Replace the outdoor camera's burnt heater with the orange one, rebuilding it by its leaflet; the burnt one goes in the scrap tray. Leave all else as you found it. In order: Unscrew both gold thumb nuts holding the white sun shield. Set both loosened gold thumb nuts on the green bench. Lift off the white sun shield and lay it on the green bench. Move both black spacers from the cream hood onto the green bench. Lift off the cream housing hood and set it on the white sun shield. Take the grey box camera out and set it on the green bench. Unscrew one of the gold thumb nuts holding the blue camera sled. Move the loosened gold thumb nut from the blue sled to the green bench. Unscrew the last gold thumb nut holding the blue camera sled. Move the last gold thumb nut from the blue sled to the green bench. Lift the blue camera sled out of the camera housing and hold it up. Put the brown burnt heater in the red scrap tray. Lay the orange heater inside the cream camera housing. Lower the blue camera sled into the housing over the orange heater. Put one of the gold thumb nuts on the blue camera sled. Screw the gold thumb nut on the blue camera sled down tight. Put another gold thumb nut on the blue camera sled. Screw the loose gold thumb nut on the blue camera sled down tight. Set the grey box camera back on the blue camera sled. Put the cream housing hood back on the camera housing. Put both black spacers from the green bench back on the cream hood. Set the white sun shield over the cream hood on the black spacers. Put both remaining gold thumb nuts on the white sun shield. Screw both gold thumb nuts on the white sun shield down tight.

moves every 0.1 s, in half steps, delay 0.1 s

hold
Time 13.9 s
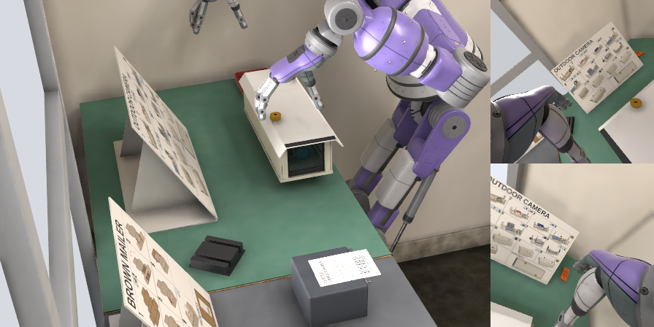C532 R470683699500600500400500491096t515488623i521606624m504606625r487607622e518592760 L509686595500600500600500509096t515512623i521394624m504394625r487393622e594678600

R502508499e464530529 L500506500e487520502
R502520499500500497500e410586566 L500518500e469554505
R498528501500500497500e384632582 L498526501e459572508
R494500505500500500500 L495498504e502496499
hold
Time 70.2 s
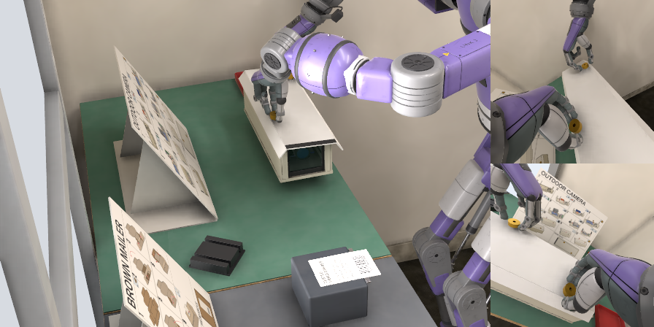C532 R513708683500600499400500507030t515524625i524569626m506569626r490540566e550659757 L501709632501600500516500401030t515476624i523431626m506431625r490460566e562664567

R500500500502562500500t500507500i500494500m500494500 L500498502500562502500t500496501i500506500m500505500
R502500500502526499500i500494500m500494500 L501500502500528502500t500496500i500506500m500505500
R502500500500508498500t500501499i500494499m500494499 L502502500500508500500t500494500i500507500m500505500
R500500500500504498500i500498499m500494499 L500500500500504500500t500494500i500501500m500505500
R498502500500504500500t500507498i499496499m500497498 L498500500498504500500t500498499i500503499m500501499
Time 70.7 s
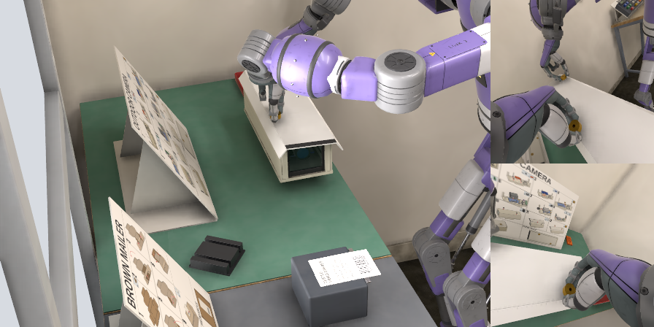C532 R512708684500600500407500536020t515527625i524563625m506562626r490540566e544661750 L501708632500600501486501401019t515472625i524436626m506438626r490460566e558665574

R500500500500490500500t501514497i499495499m500496498r500500498 L500500498498490500500t500493497i499505498m500502498r500500499
R502500500500448500500t502518495i499494498m500495497r500500497e537488542 L500502498498448500500t501488496i499509497m500505497r500500497
R500500500500410500500t502515496 L500500498500408500500t501485496i499509497m500506498
R500500500500396500500t502516496i499493498m500494498r500500497 L500498498500396502500r500500497e544476426
R500500500500402500500t501516496r500500497 L500500500502402500500m500506498r500500497
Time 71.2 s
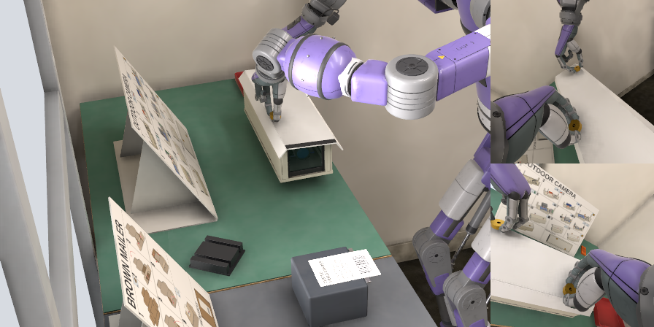C532 R513709684501600500401501486018t515530624i524563625m506562625r490540563e555659761 L501709632501600499536499407017t514470624i525437626m506438625r490460563e565663563

R500500500500408500500i498492498 L500500500502408500500t504487496
R500500500498408500500m499493497r500500497 L500498500500408500500r500500497
R500500500498410500500i498491497 L500498500500410500500
R500500500498408501500 L500500500500408500500r500499497
R500500500500408502500r500501498e488496491 L500500500500408500500
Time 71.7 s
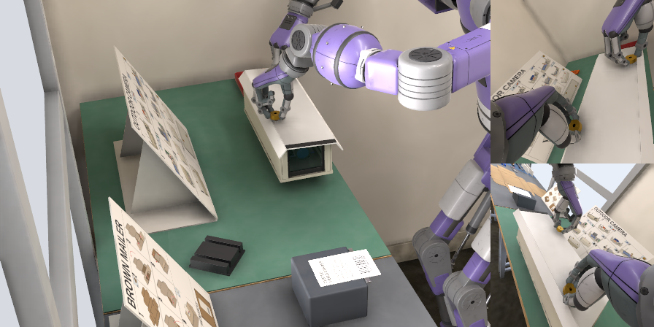C532 R513708684501600500443500418018t515530625i524563626m506562625r490540559e564658768 L501709632501600500593499463017t515470624i525437625m506438625r490460558e566656560

R500500500500404500500 L500500500500404500500
R500500500500398500500 L498500501500398500500r500499499
R500500500498390500500r500501499 L498500501500390500500
R500500500500386500500 L498498501500386500500
R500500498500384500500e428506430 L500500502498384500500m500504498r500499499e460498599
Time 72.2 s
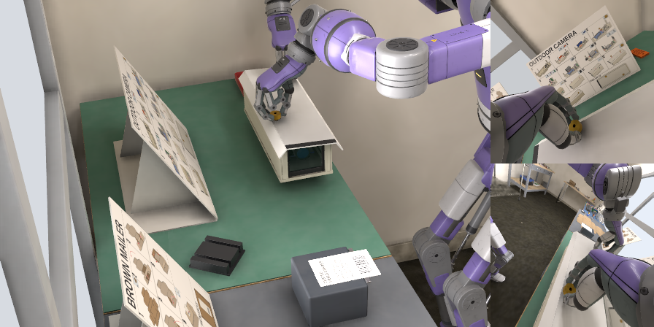C532 R512708684500600500531500405017t515530625i524563625m506562625r490542557e552660759 L501708632500600501586499551017t515471624i524439625m506439625r490458557e557657576

R500500498500384502500r499501499 L500500502499384498500e465470605
R500500500500402500500t500509498i499495499m500497499r500501500 L500498502498402500500t502492498i499504499m500502499e476456591
R500500500500450500500t500501500i500499500m500499500r500499500 L498498500498450500500t501499500i500501500m500501500r500501501e490466549
Rt500499500i500501500m500501500r501499501 L498498500500486500500t501501500i500499500m500499500
R500500500502504500500t500499500i500501500m500502500 L500500500500502498500t501501500i500498500m500499500e502480500
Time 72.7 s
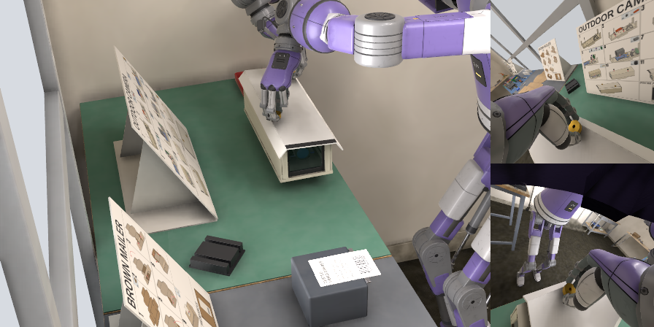C532 R513708683500600499581499442021t516528625i524564626m506563625r490542557e541660746 L501708632500600500539500592021t513473624i525438625m506438625r490458557e552651593

R500500500502526500500t500499500i500502500m500503500 L500500500500524498500t501501500i500497500m500498500e507476481
R500502500500566500500t500498500i500503500m500503500 L498500501500566500500t501502500i500497500m500497500
R502500500500598500500t500496500i500505500m500505500r500499503 L500500500502598500500t501504500i500496500m500496500
R502498500500610500500i500503500r499499505 L502500500502610499500
R500498500500612502500t500498500r499499506e570484568 L502500499500610498500t501501500i500497500m500497500r500501503
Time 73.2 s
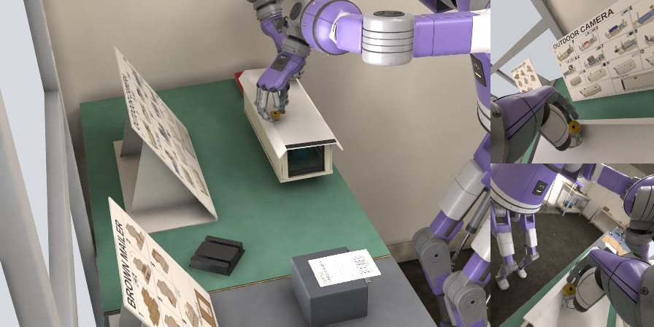C532 R513708684500600501525501403030t516524625i524569626m506568625r490541561e551660758 L501708632501600500589499546029t515477624i524433625m506433625r490458557e556647579

R500500500498608501500m501501500r500499505 L500500500500608500500t500499500m500498500r500501505
R500500500498604501500r500499504 L500500500502606500500m500498500r500501506
R500498498498598500500 L500498500502598500500t500499500i499499500r500500506e540506437
R500498498498592500500 L500500498502592500500r500500504
R500500500498588500500 L498500500502588500500
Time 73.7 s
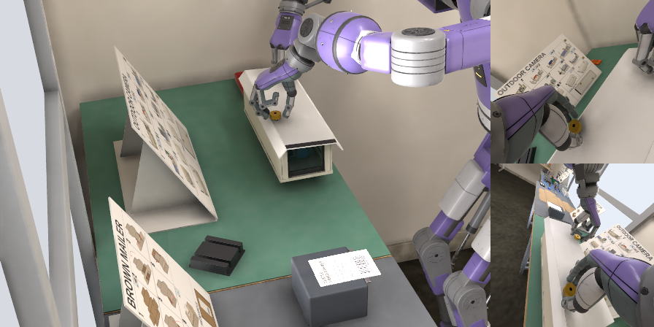C532 R513708683500600500447500415030t515524625i524569626m507569625r490540565e563657768 L501708632500600499594499467030t515476624i524431625m506431625r490460565e566648562

R500502500500586500500 L498502500502586499500
R498498500500586500500 L498498500502586500500r500500501
R498498500500584502500 L498498500502584500500
R498500500500588500500 L498500500502586500500e483564521
R498500500500592500500 L498502500502590500500
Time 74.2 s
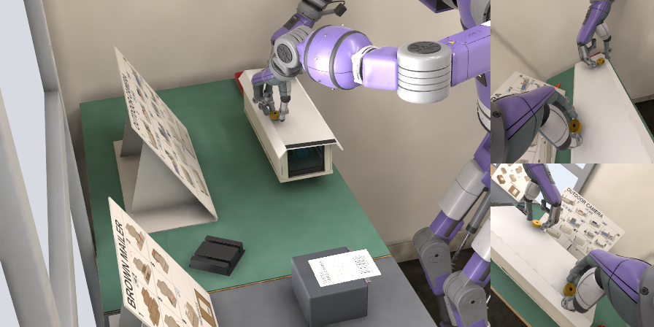C532 R513708684500600500403500476030t515524625i524569626m507569625r490540565e557658763 L501708632500600500545500411030t515476624i524431625m506431625r490460566e566657562

R498500500500602500500r500500501 L500504500500602500500
R498498500502592500500t500508500i500493500m500494500e429504426 L500498502500592500500t500495500i500505500m500504500
R500500500502554500500 L501500502500556500500
R500500500502520499500t499507499i500493499m500494499 L500500500500520502500i500505500m500504500
R502502500500508498500t500501499i500493500m500494500 L502500500500506502500t500496500i500505500m500504500
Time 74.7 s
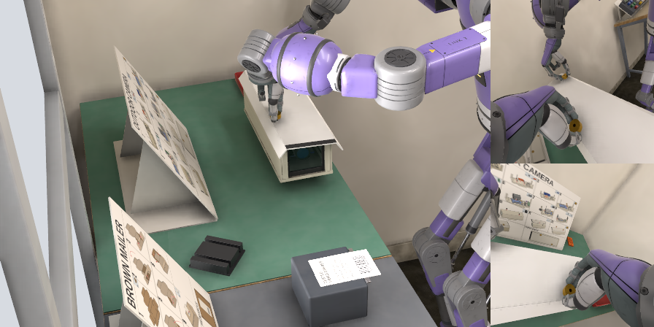C532 R513708683500600500406500535020t515529625i524563626m507564626r490540566e545660750 L501708632500600501487501401022t515472624i524436626m506435625r490460566e559663574

R500502500500506500500t500505498i500497499m500498499 L500500500500504500500t500501500i500500499m500504500
R500502500500504500500t501511497i499495498m499496498r500501498 L498500500498506500500t501498500i500501500m500501500
R502502500500482500500t501517496i499494498m499494497r500500497 L499500498498484500500t501492498i499503499m500502499r500500498
R500500500500438498500t502518495i498493498m499493497r500500497 L499500498498436500500t501487497i499507499m500504498r500500497
R500500500500406500500r500500497 L500500498500404500500t500490497i499506498m500503498
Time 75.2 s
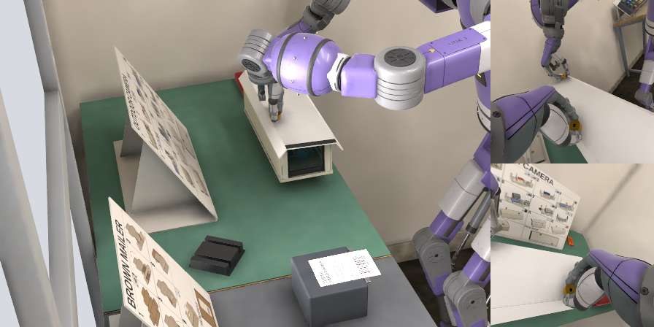C532 R512708683501600500402501519017t516530625i524561626m506563625r490540564e548660754 L501708632501600500504499400019t515470624i524436626m506436625r490459565e561663570

R500500502500400502500r500500497 L502500500500402500500i499507498m500504498r500500497e540470434
R500500502500404502500t500516495r500500497 L500500500502406500500t501489497i499508498m500506498r500500497
R500500502500408500500 L500500500502410500500t502488497
R500500502500410500500t499515495i499492497r500501497 L500500500500412500500r500500497e509474488
R500500502498412500500 L500500500500412500500t503488497
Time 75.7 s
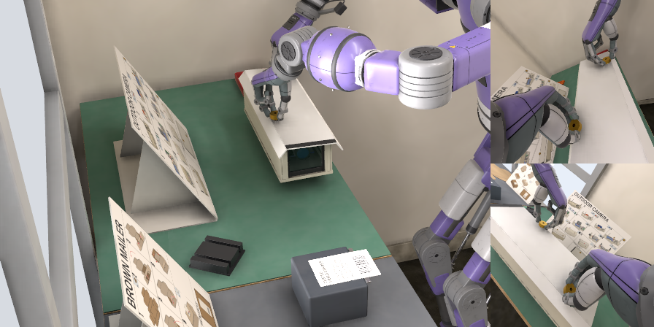C532 R513708684500600501425501434017t517531624i524562626m506563625r490541559e562658767 L501708632501600500581499441018t514469624i525437626m506437625r490459560e567655559

R498500501498410500500 L498500501500410500500
R498500500498408500500t498514496i499491497r500501498e489496493 L498500500500408500500r500499497
R498500500498406500500 L498500500500404500500
R498500500498398500500 L498500500500396500500e460492563
R498500500498392500500i498492498r500501499 L498500501500392500500r500499499
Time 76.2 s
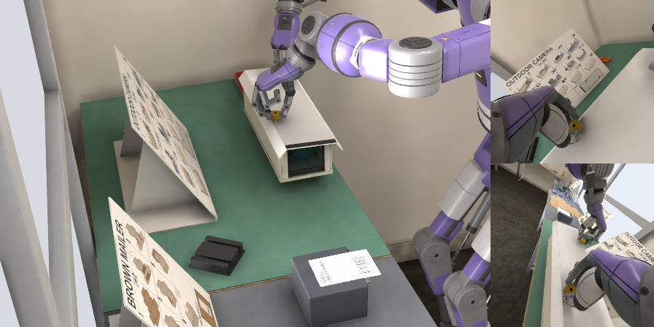C532 R513708684500600500491501400017t516531624i524561625m506563625r490542557e559659764 L501708632501600501599499514018t515470624i524437626m506437625r490458557e561653568

R498500500500386502500 L498500501498388500500
R498500500500382502500e426506429 L498500500498382500500e460506599
R498500500500380500500 L498500500499380498500e464484607
R499498498500406498500 L498500500498404500500t504487496i498506498m500504498r499499500e480470586
R499500498500450500500 L498500500500448500500
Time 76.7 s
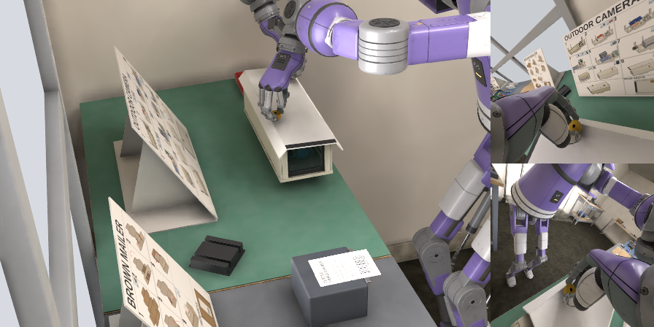C532 R513708684500600499578499437017t516530624i523561626m506563625r490543556e542660748 L501708632500600500544500590018t513470624i524438625m506438625r490457556e552651592

R499500498502484500500 L500500500500484500500
hold
Rt498516495 L498500500
Rt499509498i499496499m500496499 Lt502493498i499504499m500502499
R499500498500504502500t500501500i500499500m500499500 L498500500500502498500t500499500i500501500m500501500
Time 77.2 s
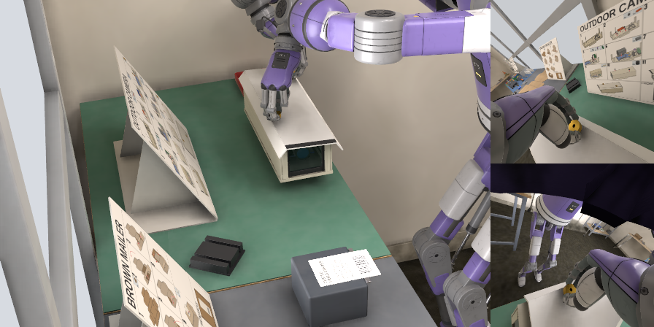C532 R513708684501600500582499443017t516530625i523561626m506563625r490543556e541660746 L501708632500600500538500593018t514471624i524438625m506437625r489457556e552650594

Rt500499500i500501500m500501500 L498502500502504499500t500501500i500499500m500499500
R499502498500506500500t500499500i500502500m500502500 L498502500502506500500t500501500i500498500m500498500
R498502500502526500500t499498500i500502500m500502500 L498502500500526500500t500501500i500497500m500498500
R500502500502566500500t499498500i500503500m500503500 L498502500500564500500t500502500i500497500m500497500e514482448
R502500500500598500500t499496500i500507500m500504500r500499503 L500500498500596500500t500503500i500497500m500497500
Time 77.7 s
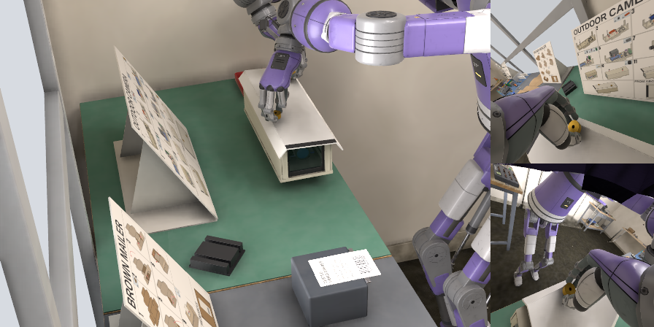C532 R512709683500600500567500426024t516527625i524565626m506566625r490543556e544660750 L501709632500600500557500582024t514474624i524434626m506435625r489457556e553649589

R502498500500612500500t499497500i500506499r500499505 L502498499502612500500t500503500e535482405
R500498500500614500500i500503499r500499505 L502500499502616500500t500502499
R500500500500610500500m501501500r500499506 L502500500502610500500t501500500i500498500m500499500r500502504
R500500500498606501500i500499500r500499505 L500500500500604500500r500501505e543502424
R500500500498600501500r500499504 L500498500502600500500r501501505
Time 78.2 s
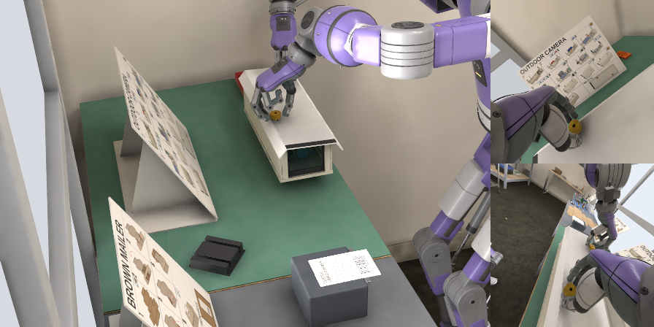C532 R512709684500600501467500405030t515524625i524570625m506569625r490541565e561658766 L501709632501600499600499490030t515476624i524431626m506432625r489458560e563647567

R500500500498594500500 L500500500502596500500m500499500r501501505e531500454
R500500500500588500500 L500500500502590500500r500501504
R500500498500582500500 L498498500502582500500r500501504
R498500500500582500500 L498498500502580500500
R498498500498584500500 L498500500502582500500
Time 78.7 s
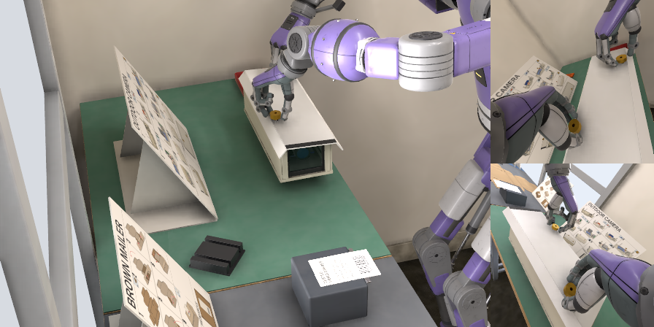C532 R513709684501600500411501454030t515524625i524569625m507569625r490540566e562659767 L501708632500600500565500424030t515476624i524431626m506431625r490460566e567650560

R498498500500584502500e453502464 L498500500502584500500e485572519
R498500500500590500500 L498500500500590500500e474580539
R498500500500600500500 L500502500500600500500
R498502500500594500500t500507499i500496500m500495500 L500502500500594500500t500495500i500505500m500504501
R500500500502558500500i500495500e454502450 L500500502501558502500
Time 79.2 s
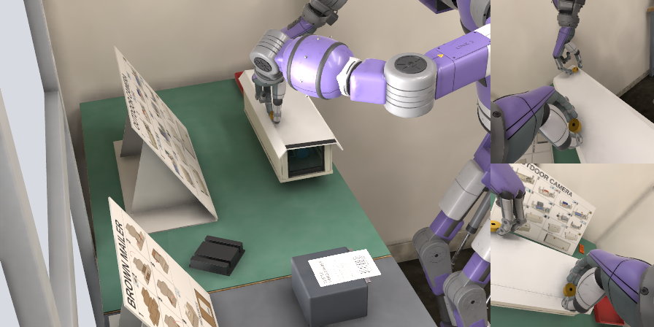C532 R512708683500600499403500525028t515525625i524568625m507568625r490540566e547661753 L501708632501600501498501400028t515475624i524432626m506432625r490460566e560664571

R500500500502522499500i500495500m500495500 L500500502500524502500t500495500i500506500m500505500
R502498500502506499500t501500500i500495500m500495500 Lt500495500i500506500m500506500
R500500500500504500500t500499500i500495500m500495500 L500498500498504500500t500501500i500501500m500506500
R498500500500506500500t500501500i500499500m500499500 L500502498498504500500m500503500
R500502500500488500500t501509498i499498499m499498498r500500499 L500502498500488500500t501493498i499505498m500502498
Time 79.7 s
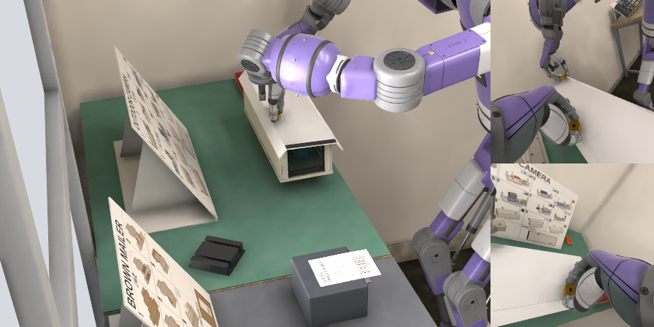C532 R512708683500600500407500537021t515527625i524562626m507563626r490540566e544660750 L501708632500600500486500401021t515473625i524436626m507438626r490460566e558664575

R502502499500442498500t501515496i499497498m499496497r500500497 L499502498498442500500t501488497i499508498m500504497r500500497e529492447
R502500500500406500500t502516495i499495498m500494497 L499500498498406500500t502484496i499509498m499506497
R500498500500398500500t501514496i499494498r500500497 L500498498500398500500i498509497m499507497r500500497
R500500500500402502500i499492498m500494498r500500497 L500500500502402500500i498510497r500500497
R500500500498408500500 L500500500501408502500
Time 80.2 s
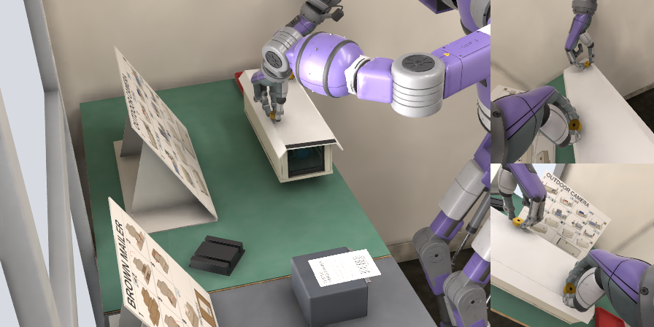C532 R513709684500600501405501468018t516530624i524563625m506562625r490540562e558659764 L501709632501600499553499415017t514470624i524437626m506439625r490459562e566660561

R500500500498408500500r500500497 L502500500501410502500m500506498r500500497
R500500500498410500500 L502500500502410500500
R498500500500408502500t500513497r500501497e507492506 L500500502500406500500r500499497
R498500500500406502500 L500500502500406500500
R498500500500404500500 L498500500500404500500
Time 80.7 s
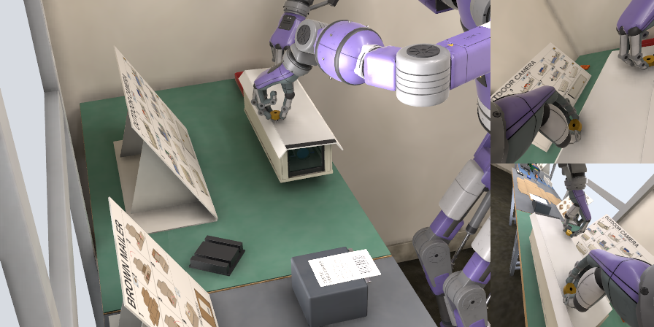C532 R512708684500600500458500409018t515530624i524563625m506562625r490541557e563658767 L501708632500600500598500480017t514470624i524437626m506439625r490459558e565655562

R500500500500398500500i499493498r500501499 L498500500500398498500m500505498r500499498
R500500500500390500500 L498500501500392498500e454498580
R500500500500386500500 L498500501498388500500
R500500498500382500500r500501499e427506427 L500500502498382500500e457498603
R500500500500384498500 L500500502499384498500e466474607
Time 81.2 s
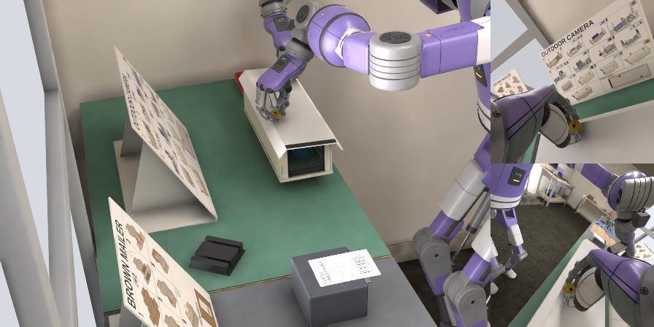C532 R512708684500600499559499420018t515530624i524563625m506562625r490543556e548661755 L501709632500600501565499576017t513471624i524438625m506439625r490458556e555655582

R500500500502408499500 L500500500499408498500e477462587
R500500498502450500500 L500498500498450500500
R502502500502486500500 L500500500
hold
R500500500
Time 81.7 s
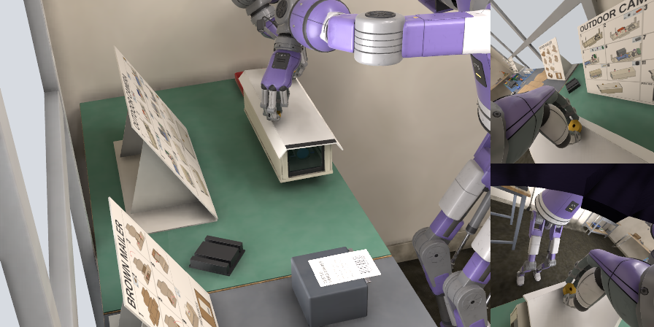C532 R512708683500600499582499442018t515530624i524563625m506562625r490543556e541661746 L501708632499600500538500593017t513471624i524439625m506439625r490458556e552651593

Lt504484495r500499500
R500498500 L498498500e501488504
R500496500 L498496500e501482506
R500492500 L498492500e501478504
R500490500 L500490500e499484506
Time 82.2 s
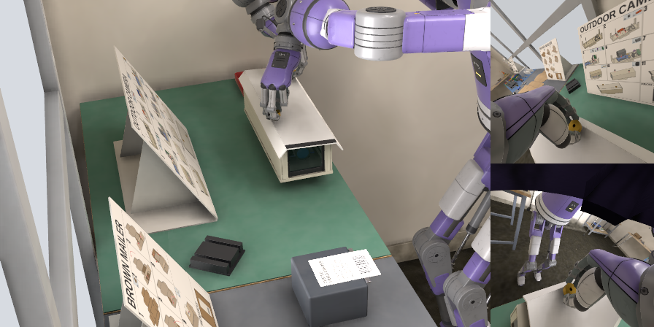C532 R513708683500600500582500442018t515530624i524563625m506562625r490543556e541660746 L501708632500600500538500593017t514471624i524438626m506439625r490457556e552648594

R500484500 L500484500
R500484500 L500482500
R500484500 L500484500
R500488500 L500488500
R500492500
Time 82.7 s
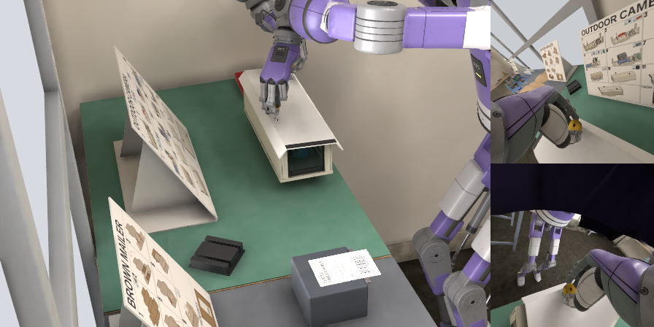C532 R512704683500600499582500442018t515530624i524563625m506562625r490543556e541659746 L501704632500600500538500593017t515470624i524438626m506439625r490457556e552645594

L500498500
L500498500
Lt503485496m500504499
hold
hold
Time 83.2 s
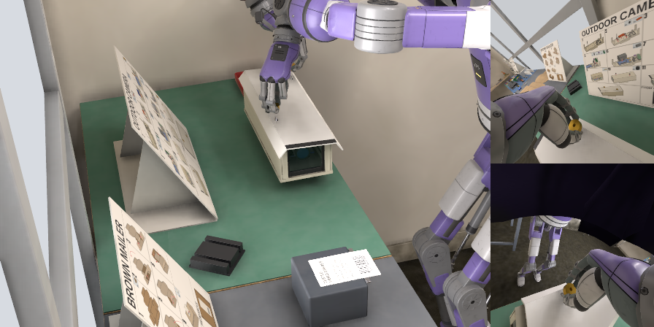C532 R512703683500600500582500442018t515530624i524563625m506562625r490543556e541659746 L501703632500600500538500593017t515470624i524438626m506439625r490457556e552645594

R496500524500528500500 L521500480500510500500
R495500548500556500500 L543500457500522500500
R494498567500576500500 L565498433500534500500e539466398
R495498571500584500500 L581498419500542500500e559452380
R493498572500588500500t500514496m500495499 L589500410500546498500e576466370
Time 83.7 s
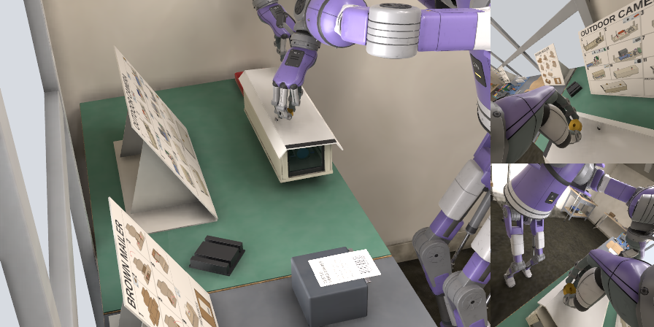C532 R511703695500600500545500411018t515530624i524563625m506562625r490543556e554658760 L513703620499600500557500582017t515470624i524437626m506439625r490457556e560639574

R494502570500586500500 L591502411500548498500e591486369
R492504568500584500500 L587506412500550498500
R494508567500586500500 L584518415499550498500
R495520554500582500500 L565552435498544500500
R496536544500580500500 L543588459500540500500
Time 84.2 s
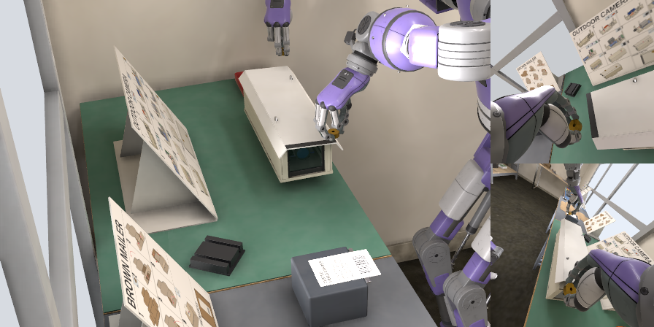C532 R509707714500600500463500407018t513530624i524563625m506563626r490543556e576657774 L535711597500600500588500547017t515470624i524437626m506439625r490457556e586642544

R495568532500582500500 L521614480500536498500
R496590518500582500500 L506616493500530498500
R500602508500578500500 L500610498500524498500e500556498
R501596502500570500500 L500594500500520500500e498544500
R502594499500566500500 L500576500500514500500e495536503
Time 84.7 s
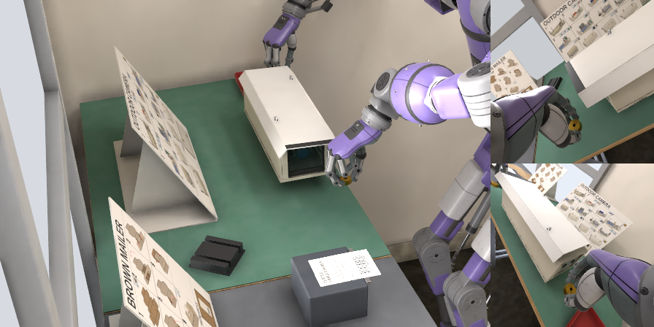C532 R509729717501600500413501450018t513530624i524563625m506563626r490543556e583657777 L537738596501600500597499525017t515470624i524437626m506439625r490457556e591657540

R500592498500564500500t503513496i498492498m500493497 L500560500500508500500e495532503
R499578498500550502500 L500542500e495522503
R499560498501526502500 L500530500e498518501
R500540500502510500500 L500516500501500502500t501493498i499505498m500502499e500510502
R500526500 Lt500499500i500501500m500501500e500502502
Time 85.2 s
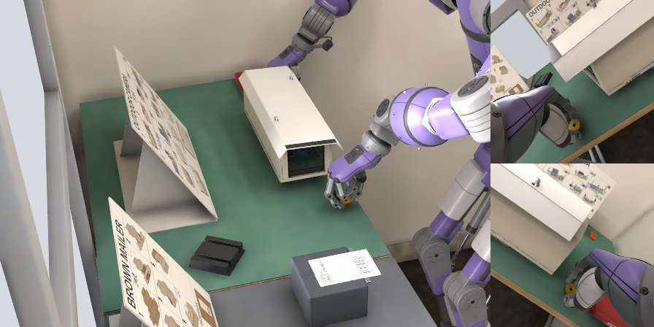C532 R509745717500600500403500477018t515530624i524563626m506563626r490543556e576662774 L537746596501600500597499522018t515470624i524437626m506439625r490457556e590663540

R500514502t500507498i499496499m500497499 Lt500501500i500499500m500499500
R500506500t499500500i501500500m500500501 Lt500501500i500498500m500498500
R500502500t500499500i500501500m500501500 Lt500502500i500498500m500497500
Rt500499500i500502500m500502500 Lt500502500i500497500m500497500
Rt500498500i499502500m500502499 Lt500507500i500493500m500492500r500502504
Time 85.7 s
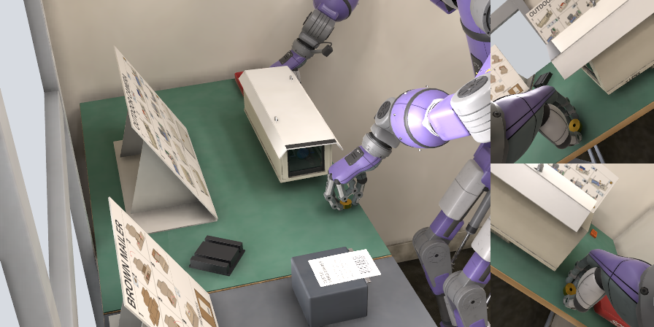C532 R509746717500600500403500478022t514528624i524564626m506564626r490543556e576663774 L537746596500600500597500523023t515473624i525434626m506435626r490457556e590663541

Rt500498500i500503500m500503500 Lt500505500i499494500r500501505
Rt501494500i500507500m500507500r500499504 Lr500501505
Rt501496500i500506500m500506500r500499505 Lr500501505
Rr500499505 Lr500501504
Rt500499500r500499505 Lr500501504
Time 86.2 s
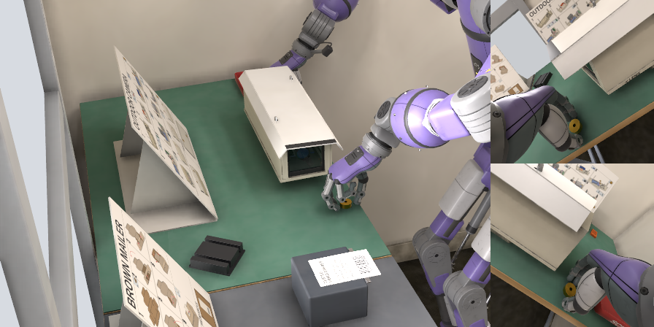C532 R509746717500600500403501477034t515523624i524571626m506571626r490542560e576663774 L537746596500600500597500523034t515478624i524428626m506429626r490459564e590663541

Rr500499505
Rr500499504
hold
hold
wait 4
R500476500 L498476500t500505500i500495500m500495500
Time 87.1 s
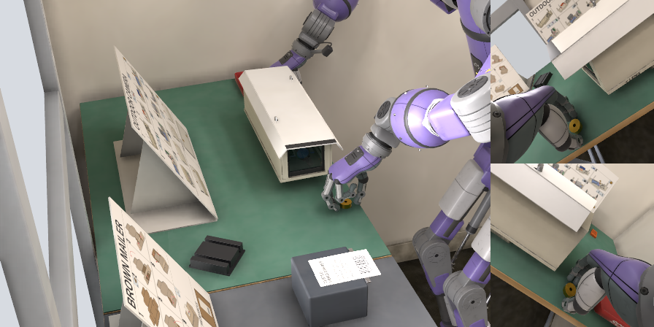C532 R509746717500600500403501477034t515522624i523572626m506571626r490540566e576663774 L537746596500600500597500523035t515478624i524428626m506429626r490460566e590663541

R496452499498500501500t500498500i500502500m500502500 L496452499502500500500t500510500i500490500m500489500
R486432497486502499500t500492500i500508500m500508500 L488436491513496505500t500515500i500485500m500485500
R479422495474506496500t500487500i500513500m500513500 L480432487527494508500
R469416491466508496500t500486500i500513500m500513500 L473432483535492510500
R466420486464508496500 L468434486537492511500e559478475
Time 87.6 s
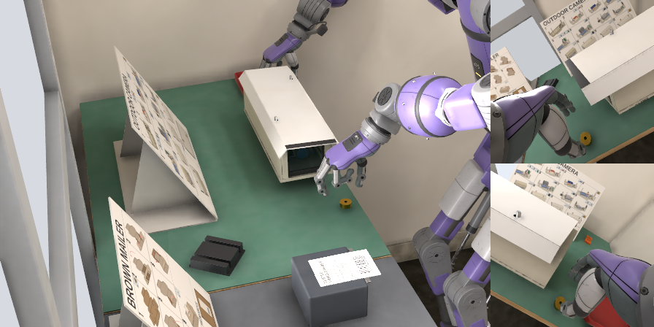C532 R505729715502599485402499481058t515511624i524584626m506583626r490540566e581659776 L533731594495599516596501526065t514493625i524413626m506413626r490460566e601657535

R465430481468508496500 L463440491535492510500e541480485
R467440476472508497500 L459444500531494509500e522486493
R468450472476506496500 L457450508526494510500e507490497
R472464473480504497500 L460462511523494507500
R482478481488502499500 L475478509
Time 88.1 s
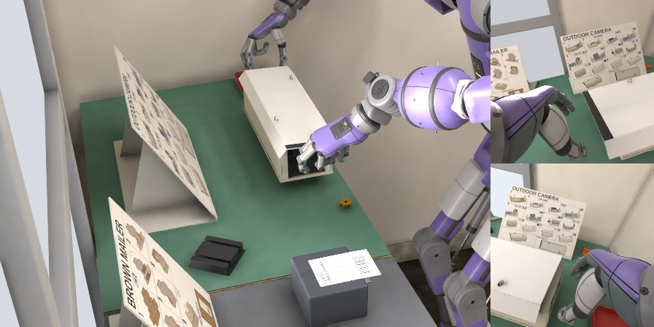C532 R497714708503592462401498487066t515506624i524587626m507587626r490540566e578658775 L523717595486590540595501532066t514494624i524413626m506413626r490460566e605653534

hold
L500500500500500502500
hold
hold
hold
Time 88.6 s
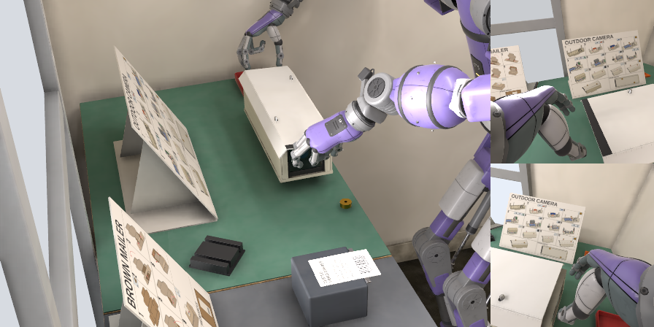C532 R496713707503592460401498487066t515506624i524587626m507587626r490540566e578658775 L521716596484590542595501533066t514494624i524413626m506413626r490460566e605653534

R502500492 L498500508500498498500
R504500484500502500500 L496500516
R505502479 L495500521502498499500
R505502479 L495500521502496499500
R504500482 L496498518
R503500486 L497498514
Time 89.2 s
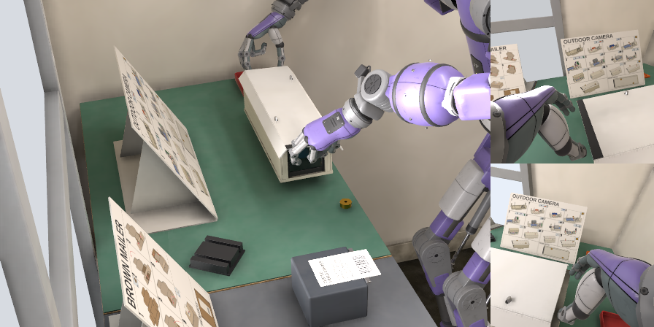C532 R497713703503592460401498488066t515506624i524587626m507587626r490540566e576659774 L520716600484589542594500535066t514494624i524413626m506413626r490460566e601653535

R503500488 L497500512
R503500488 L497500512t501500500
R500500492497500495500t502500500 L496492509499500496500t503500500
R499498496496500491500 L497482505498500491500i500500499
R499490496t505500500i502500499 L497476505498500491500t506501500i501500499
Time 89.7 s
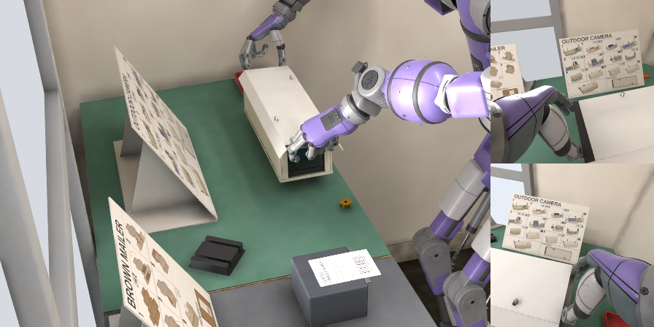C532 R497714701504591459401500489066t512507624i522588626m507587626r490540566e575659774 L520715602486590542594498535066t510493624i523412626m506413626r490460566e598652536

R499482496499500496500 L499472506t507501500
R501474494t506499501 L499468504t508501501
R501464494t507499501 L499462504500500500500t509501501e499474504
R501456494498498500500 L499456504t510501501
R501456496t508499500 L501456506i501500500
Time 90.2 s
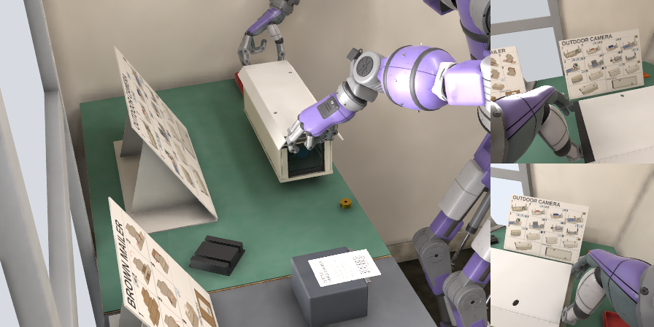C532 R497708701507591459401503489066t512507625i523588625m507587626r490540566e575658774 L519708602489591541593495535066t511494624i523413625m506413626r490460566e598647537

R501470494i502499501 L501470506t511501500
Rt508498500 Lt511500500i502500501
Rt509498500 L499494504t512500500
hold
Rt509499500i502499500 L499496506t512501500i501501500
